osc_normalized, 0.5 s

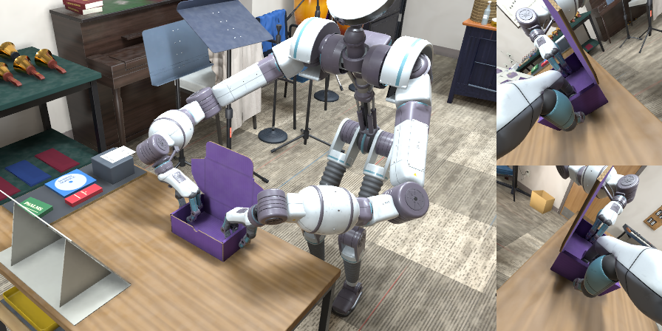R 758 -220 831, 0 9 -100, 1 100 9, 8, tips 21 46 152, 30 73 154, 6 74 153. L 760 5 829, 0 -8 -100, 2 100 -8, 3, tips 22 -48 151, 30 -72 153, 6 -72 153. Base. Camera 1692 750 1841, -68 -52 -52, -62 78 2

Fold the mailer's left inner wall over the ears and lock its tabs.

[0.009, 0.004, 0.162, 0.000, 0.000, 0.000, 0.43, -0.002, -0.109, 0.010, -0.001, 0.077, 0.007, 0.000, 0.067, 0.006, 0.000, -0.001, -0.004, 0.000, 0.000, 0.000, 1.00, 0.000, 0.000, 0.000, 0.000, 0.000, 0.000, 0.000, 0.000, 0.000, 0.000, 0.000, 0.000]
